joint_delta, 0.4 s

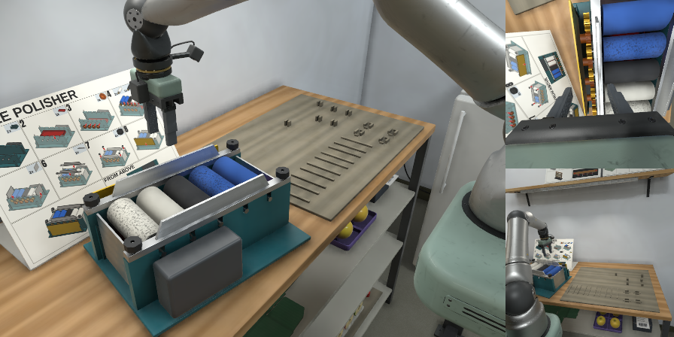R joints -31 47 -16 65 12 68 117, 640 251 1036, 1 0 -100, -98 19 -1, 60. Torso joints 573. Base. Camera 34 733 1408, 53 -67 -52, -79 -62 0

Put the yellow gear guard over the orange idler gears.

R493477497513496512504501 B500500500
